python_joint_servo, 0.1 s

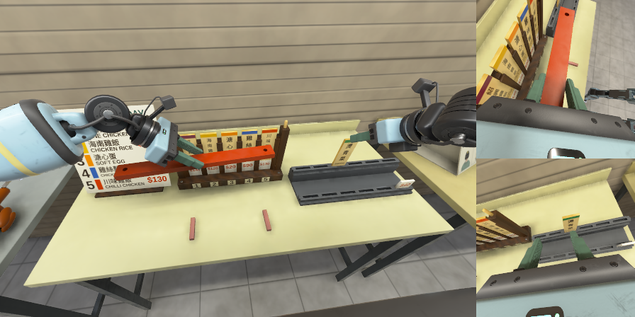R joints 120 82 -93 123 -118 61 48, 520 -396 1066, 70 0 -72, 1 -100 0, 56. L joints 107 41 -84 98 -69 54 -35, 525 58 1035, 6 -71 -70, -100 -8 -1, 39. Torso joints 448. Base. Head -7 44. Camera 171 -9 1365, 71 -8 -69, -11 -99 0
right.servo_j([2.091, 1.431, -1.619, 2.153, -2.055, 1.072, 0.840])
right.gripper.move(0.056)
left.servo_j([1.873, 0.712, -1.471, 1.718, -1.206, 0.942, -0.613])
left.gripper.move(0.039)
torso.move(0.448)
base.move(0.000, 0.000, 0.000)
head.move(-0.114, 0.768)

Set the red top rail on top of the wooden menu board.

right.servo_j([2.092, 1.432, -1.619, 2.155, -2.055, 1.073, 0.840])
left.servo_j([1.925, 0.575, -1.444, 1.605, -1.180, 1.000, -0.595])
left.gripper.move(0.029)
